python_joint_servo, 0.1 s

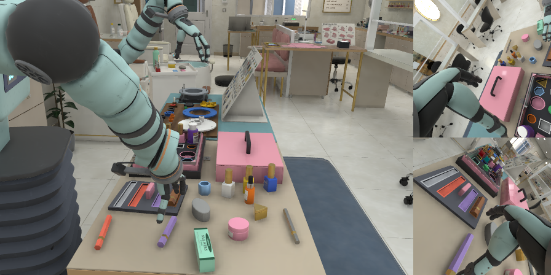R joints 85 71 -116 115 82 -12 2, 403 -198 49, -1 0 -100, 44 90 -1, 81, tips 12 -22 96, 18 102 97, 4 101 98. L joints 55 37 -3 102 112 -133 44, 516 204 309, 0 0 -100, -71 71 0, 81, tips 13 10 103, 18 -89 104, 3 -90 105. Torso joints 290. Base. Camera 331 -881 466, 20 91 -35, 98 -21 2
right.servo_j([1.491, 1.235, -2.032, 2.001, 1.426, -0.202, 0.034])
right.gripper.move(0.081)
right.move_thumb(0.012, -0.022, 0.096)
right.move_index(0.018, 0.102, 0.097)
right.move_middle(0.004, 0.101, 0.098)
left.servo_j([0.951, 0.650, -0.050, 1.776, 1.948, -2.317, 0.771])
left.gripper.move(0.081)
left.move_thumb(0.013, 0.010, 0.103)
left.move_index(0.018, -0.089, 0.104)
left.move_middle(0.003, -0.090, 0.105)
torso.move(0.290)
base.move(0.000, 0.000, 0.000)

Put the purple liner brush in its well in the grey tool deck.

right.servo_j([1.428, 1.294, -2.005, 1.990, 1.612, -0.202, -0.214])
right.move_thumb(0.012, -0.023, 0.096)
right.move_middle(0.004, 0.102, 0.098)
left.servo_j([0.952, 0.650, -0.050, 1.775, 1.948, -2.317, 0.771])
